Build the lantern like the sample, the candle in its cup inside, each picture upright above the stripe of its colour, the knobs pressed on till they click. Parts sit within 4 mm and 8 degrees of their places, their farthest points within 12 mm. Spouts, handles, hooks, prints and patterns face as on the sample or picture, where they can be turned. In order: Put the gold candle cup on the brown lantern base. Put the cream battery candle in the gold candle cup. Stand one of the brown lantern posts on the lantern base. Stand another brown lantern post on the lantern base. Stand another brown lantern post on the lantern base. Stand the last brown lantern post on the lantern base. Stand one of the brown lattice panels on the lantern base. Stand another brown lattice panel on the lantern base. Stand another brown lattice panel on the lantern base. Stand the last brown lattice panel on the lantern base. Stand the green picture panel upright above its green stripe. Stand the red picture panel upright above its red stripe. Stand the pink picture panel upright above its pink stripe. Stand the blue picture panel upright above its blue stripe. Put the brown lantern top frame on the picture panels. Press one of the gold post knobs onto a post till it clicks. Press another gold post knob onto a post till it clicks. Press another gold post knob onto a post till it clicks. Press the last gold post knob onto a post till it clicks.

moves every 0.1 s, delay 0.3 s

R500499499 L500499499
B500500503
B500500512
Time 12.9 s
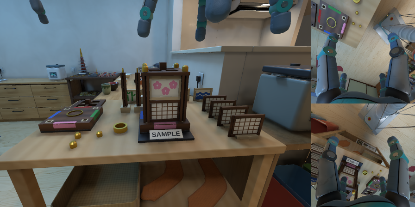C519 R514491293500600499402500521126t500427623i572500623m500572623r428500623e584450278 L434481321500600500598500478126t500573623i573500623m500427623r427500623e377440278 E512519

B500500526
L498498498 B500501539
R498498499 L498498498 B500502548
B500504556
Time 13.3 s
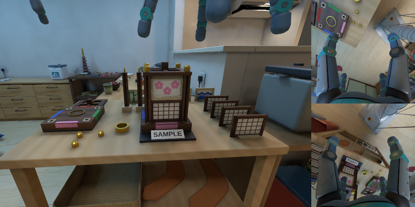C519 R514491293499600499402500521126t500427623i572500623m500572623r428500623e585450277 L435481321500600500598500478126t500573623i573500623m500427623r427500623e377440279 E512519

B500505565
L499499499 B500507570
R499499499 B500509572
B500512573
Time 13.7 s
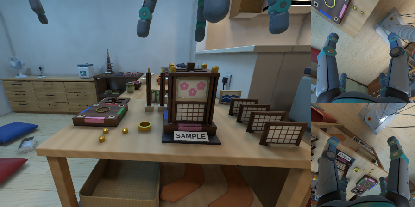C519 R514491293500600499402500521126t500427623i572500623m500572623r428500623e586450276 L434481321500600500598500478126t500573623i573500623m500427623r427500623e378440281 E512519

B500514572
B500517568
L500499500 B500519564
B500522559
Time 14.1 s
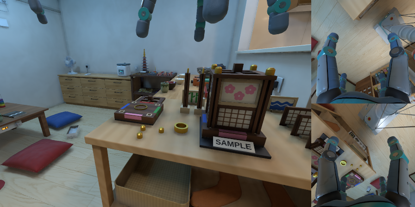C519 R514491293500600499402500521126t500427623i572500623m500572623r428500623e586450275 L434481321500600500598500478126t500573623i573500623m500427623r427500623e378440282 E512519

B500524552
B501526544
B502527538
L500499500 B504528525
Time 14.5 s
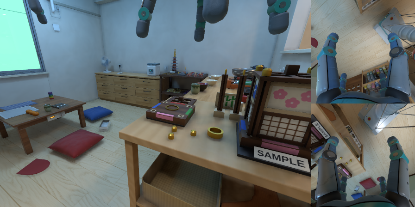C519 R514491293500600499402500521126t500427623i572500623m500572623r428500623e585450277 L434481321500600500598500478126t500573623i573500623m500427623r427500623e377440280 E512519

B505530510
L501499501 B510531505
B518531515
B528532520
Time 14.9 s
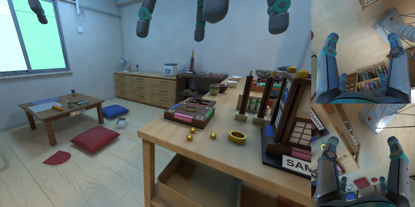C519 R514491293500600499402500521126t500427623i572500623m500572623r428500623e584450277 L434481321500600500598500478126t500573623i573500623m500427623r427500623e377440279 E512519

B536532531
B543532542
B547533546
B548534547
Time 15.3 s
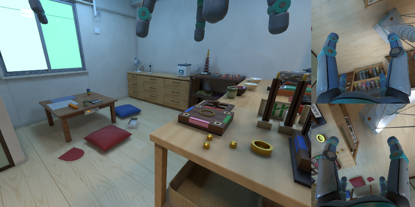C519 R514491293500600500402500521126t500427623i572500623m500572623r428500623e585450274 L434481321500600501598500478126t500573623i573500623m500427623r427500623e377440279 E512519

B546535544
B542536537
B534538524
B525539510
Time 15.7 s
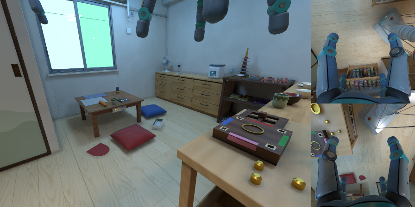C519 R514491293500600499402500521126t500427623i572500623m500572623r428500623e585450273 L434481321500600500598500478126t500573623i573500623m500427623r427500623e377440279 E512519

R500498498 B515540494
L500497497
hold
hold
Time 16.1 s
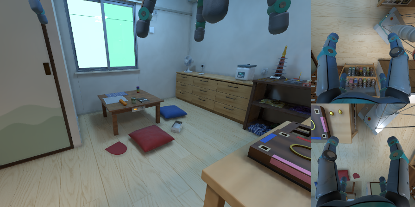C519 R514491293500600499402500521126t500427623i572500623m500572623r428500623e584450276 L434481321500600500598500478126t500573623i573500623m500427623r427500623e376440277 E512519

hold
hold
hold
hold
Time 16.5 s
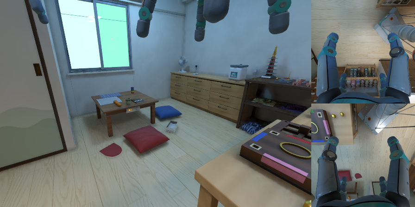C519 R514491293499600499402500521126t500427623i572500623m500572623r428500623e584450278 L434481321500600500598500478126t500573623i573500623m500427623r427500623e376440278 E512519

hold
L499499498
L500498498 B500500500
E491502
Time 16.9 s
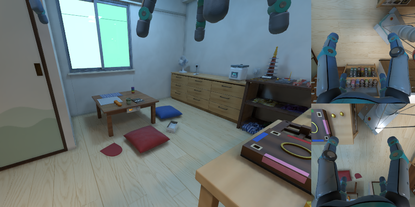C519 R514491293500600499402500521126t500427623i572500623m500572623r428500623e584450277 L434481321500600500598500478126t500573623i573500623m500427623r427500623e377440278 E512519

E467507
E434513
E401520
E377525
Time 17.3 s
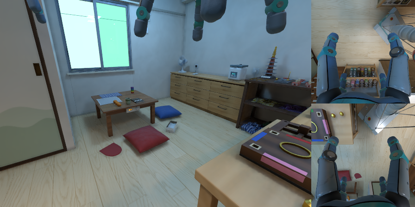C520 R512491294500600499402500519126t500427623i572500623m500572623r428500623e583450279 L432481320500600500598500480126t500573623i573500623m500427623r427500623e376440276 E511519

E367527
E372526
E391522
E423515
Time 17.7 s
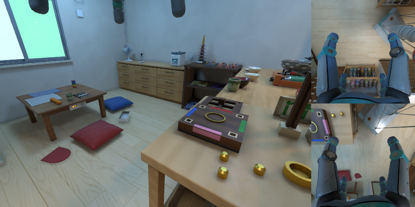C524 R484489293500600499403500477126t500427623i572500623m500572623r428500623e554448309 L400479284500600500598500522126t500573623i573500623m500427623r427500623e366437220 E487524

hold
hold
hold
hold
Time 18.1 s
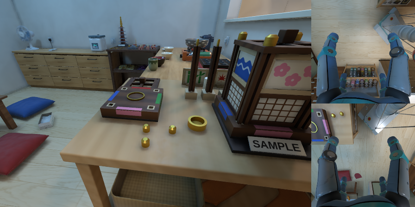C530 R457487279500600499422500437126t500427623i572500623m500572623r428500623e513446324 L385477235500600500578500562126t500573623i573500623m500427623r427500623e382435163 E461530

hold
hold
hold
R505502502t500507500i493500500m500493500r507500500 L501498492
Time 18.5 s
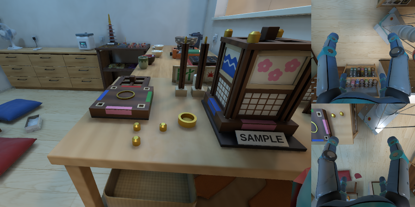C530 R455487277500600499425500434126t500427623i572500623m500572623r428500623e509446324 L385476231500600500576500565126t500573623i573500623m500427623r427500623e385435159 E459530

R509505505500501500500t500512500i488500500m500488500r512500500 L502497483
R514509508500504500500t500511500m500489500 L504495472
R518512511500509500500t500509499i490500499m500490499r510500499 L504494465
R522515513500514500500t500506500i489500500m500490500r511500500 L503495469
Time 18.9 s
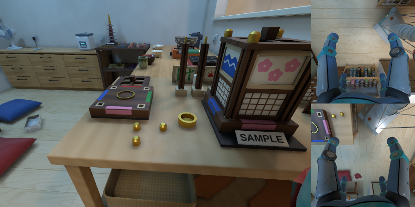C530 R456488278500600499424500435125t500431624i569500624m500569624r431500624e510446325 L385476228500600500576500565126t500573623i573500623m500427623r427500623e385435157 E459530

R525517516500517500500t500505500i489500500m500489500r511500500 L503496479
R527519518500517500500t500505500i488500500m500488500r512500500 L502497490
R529521519500517500500t500506500i489500500m500489500r511500500
R530522519500516500500t500508500i489500500m500489500r511500500
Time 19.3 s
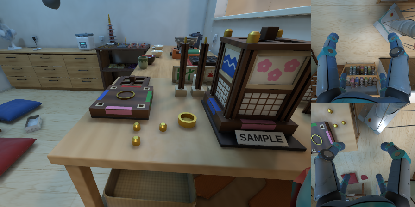C530 R464494284500600499415500447099t500443623i555500623m500555623r445500623e517449331 L386475216500600501576500565126t500573623i573500623m500427623r427500623e388438146 E459530

R530522518500516500500t500508500i488500500m500488500r512500500
R529522518500516500500t500509500i495500500m500495500r505500500
R529521519500516500500t500508500i495500500m500495500r505500500
R530521519500516499500t500510500i497500500m500497500r503500500e536507508
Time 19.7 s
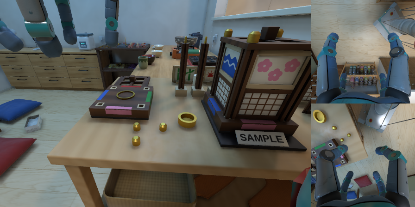C530 R476504292499600499404499471079t500450623i543500623m500543623r457500623e530454339 L386474214500600500576500565126t500573623i573500623m500427623r427500623e389438143 E459530

R530521518500516499500t500504499i490500498m500490498r510500498
R529521518500516500500t500517495i472500490m500472490r528500490
R529521519500515500500t500503499i496500499m500496499r504500499
R530521519500515500500t500501501i507500502m500506502r493500502
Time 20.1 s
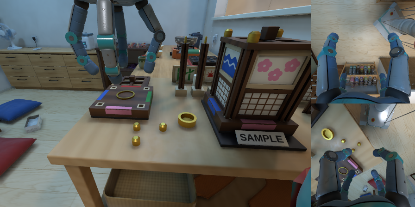C530 R489514301500600499400500495063t500461623i537500623m500537623r463500623e546459344 L386474214500600500576500565126t500573623i573500623m500427623r427500623e389438143 E459530

R530521519500516500500
R529522519500517500500
R529522519500517500500
R527520517500517500500m500502500
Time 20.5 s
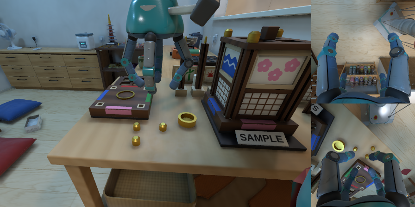C530 R501523309499600499402500519050t500466622i529500622m500529622r471500622e563462345 L386474214500600500576500565126t500573623i573500623m500427623r427500623e389438143 E459530

R524518515500517500500
R522517514500514500500
R520517513501510500500
R514515509501506500500
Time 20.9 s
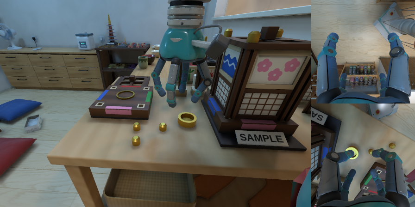C530 R513533318499600499410500544057t500465623i535500623m500535623r465500623e580465342 L386474214500600500576500565126t500573623i573500623m500427623r427500623e389438143 E459530

R507512504
R503506501500501500500
hold
hold
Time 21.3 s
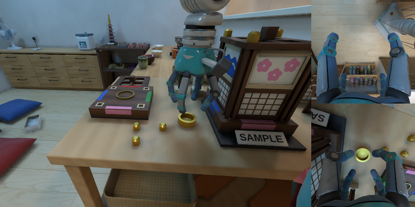C530 R520541323499600500417499556057t500465623i535500623m500535623r465500623e588466339 L386474214500600500576500565126t500573623i573500623m500427623r427500623e389438144 E459530

hold
hold
hold
R500497499 L501498499
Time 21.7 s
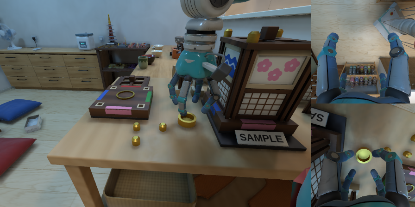C530 R521542323499600500417499556057t500465623i535500623m500535623r465500623e589466339 L386474214500600500576500565126t500573623i573500623m500427623r427500623e389438144 E459530

hold
R500498500 L500498499
hold
hold
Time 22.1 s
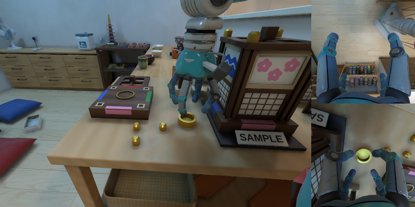C530 R521541323499600500417499556057t500465623i535500623m500535623r465500623e589466339 L386474214500600500576500565126t500573623i573500623m500427623r427500623e389438143 E459530

R500504499
R500510500
R500517500
R500520500t500504500i495500500m500495500r505500500
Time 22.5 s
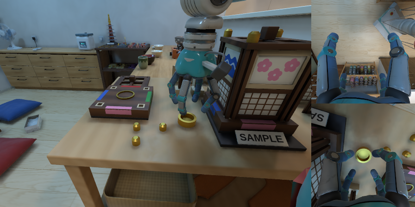C530 R520542323499600500417499556057t500465623i535500623m500535623r465500623e589466339 L386474214500600500576500565126t500573623i573500623m500427623r427500623e389438143 E459530

R500516499t500505500i494500500r506500500
R500509499t500505500m500494500e497502502
R500504500t500505500i494500500m500494500r506500500e497500501 Le500499500
Rt500505500i494500500m500494500r506500500
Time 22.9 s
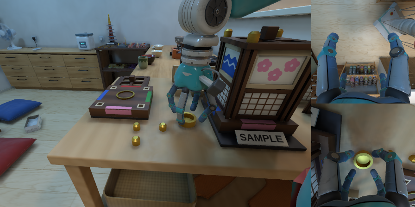C530 R520549323499600499417500556054t500466623i534500623m500534623r466500623e588470340 L386474214500600500576500565126t500573623i573500623m500427623r427500623e389438143 E459530

Rt500505500i494500500m500494500r506500500
R501499499t500504499i493500498m500494498r506500498
Rt500510496i484500494m500484494r516500494
Rt500516493i476500488m500476488r524500488
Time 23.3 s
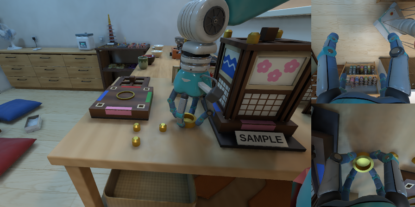C530 R520552323499600500417499556044t500471623i529500624m500529624r471500624e587472340 L386474214500600500576500565126t500573623i573500623m500427623r427500623e389438143 E459530

R500498500t500517492i474500487m500475487r526500487
R500493500i475500488m500475488r525500488
R500487500m500476489
R500482499t500516493
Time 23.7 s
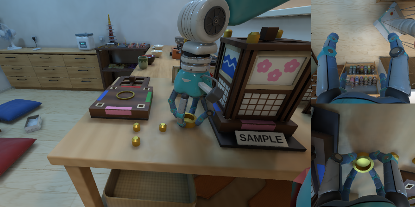C530 R520552323499600500417499556041t500473623i527500623m500527623r473500623e587472340 L386474214500600500576500565126t500573623i573500623m500427623r427500623e389438143 E459530

R500477499
R499474500
R496472502
R484474509
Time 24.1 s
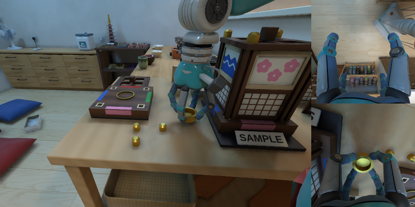C530 R520546323499600500417499556040t500473623i527500623m500527623r473500623e587469340 L386474214500600500576500565126t500573623i573500623m500427623r427500623e389438143 E459530

R471477516
R461485521 L500499500
R457492523
R456498523
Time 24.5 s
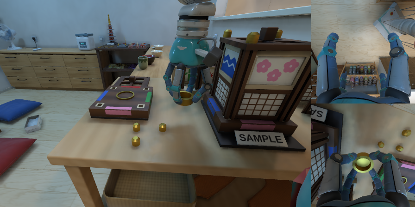C530 R515535326499600500417499556040t500473623i527500623m500527623r473500623e586464340 L386474214500600500576500565126t500573623i573500623m500427623r427500623e389438143 E459530

R456501524e459507507
R457503524
R458505523
R463508520
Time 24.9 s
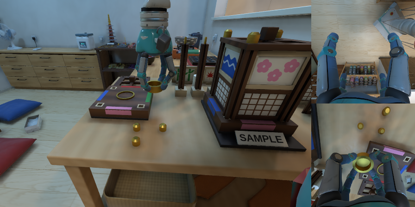C530 R496533335499600499417500556040t500473623i527500623m500527623r473500623e571468344 L386474214500600500576500565126t500573623i573500623m500427623r427500623e389438143 E459530

R471511516
R484511508
R495510502
R500505500
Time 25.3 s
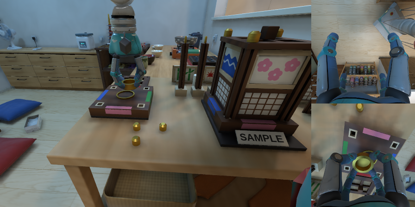C530 R479536345499600499417500556040t500473623i527500623m500527623r473500623e553471345 L386474214500600500576500565126t500573623i573500623m500427623r427500623e389438143 E459530

R501501500
hold
hold
hold
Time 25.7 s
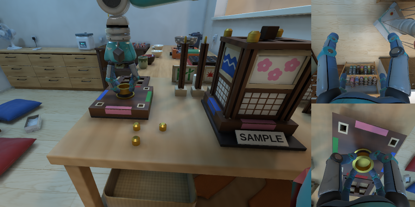C530 R476540346499600499417500556040t500473623i527500623m500527623r473500623e549474345 L386474214500600500576500565126t500573623i573500623m500427623r427500623e389438143 E459530

hold
R501501499
R501505499
R500506499
